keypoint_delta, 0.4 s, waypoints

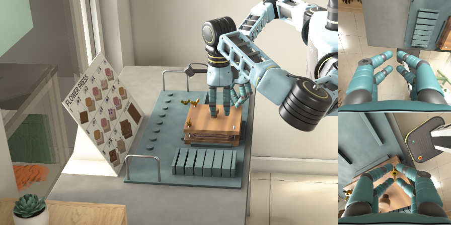R 198 931 1818, -2 100 -3, 79 0 -61, 5, tips 19 -11 130, 19 10 130, -19 10 131, -19 -10 131. L 101 712 1350, 0 100 0, 9 0 100, 8, tips 19 12 131, 19 -12 131, -19 -12 131, -19 12 131. Base. Camera 1028, -2 47 88, 100 5 0

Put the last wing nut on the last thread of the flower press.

R498480502495499503503499497t500497501i500502500m500502500r500497500 L500500500t500500500i500500500m500500501r500500500 B500500500
